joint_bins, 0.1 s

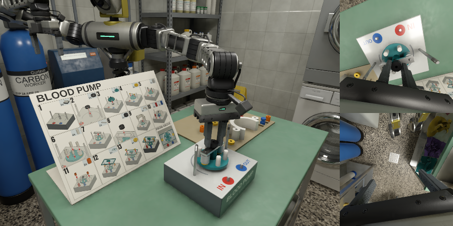R joints 122 52 -90 128 -59 97 -102, 295 -172 314, 0 0 -100, 0 100 0, 110. L joints 80 54 -74 38 80 -91 -165, 508 551 137, -1 -1 -100, 53 -85 0, 26. Torso joints 477. Base. Camera 1026 580 440, -88 -26 -40, -29 96 1

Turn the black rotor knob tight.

128 128 128 128 128 128 128 255 127 128 131 129 126 127 168 95 128 128 128 128
